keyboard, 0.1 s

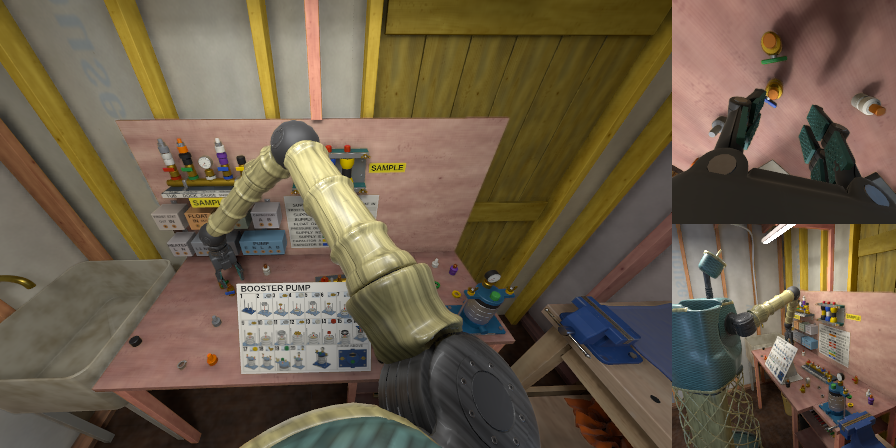R -431 718 625, 2 100 0, 80 -2 60, 56. Base. Head -49 35. Camera 821, 0 58 81, 100 0 0

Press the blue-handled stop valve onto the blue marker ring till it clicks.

> a7 f3 s1
